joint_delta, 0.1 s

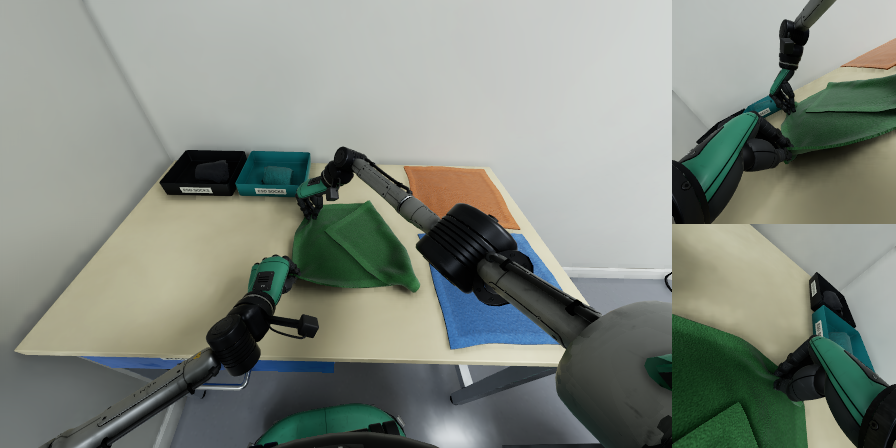R joints 65 3 -45 34 70 -61 -57, 635 -14 818, 0 1 -100, 38 93 1, 0, tips 15 37 125, 21 53 126, 2 51 125, -13 48 122, -28 49 110. L joints 14 42 -56 126 -25 -54 78, 419 39 839, 41 -26 -87, -89 7 -45, 0, tips 15 -46 125, 23 -54 127, 2 -49 126, -12 -47 121, -28 -49 109. Torso joints 275. Base. Head -8 42. Camera 122 -11 1329, 67 -10 -73, -14 -99 1

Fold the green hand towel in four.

R496513499529495489518500t507545474i498474487m503487493r500500500l500500500 L506489494508496473481501t507458475i495529486m503514492r500500500l500500500 B500500500
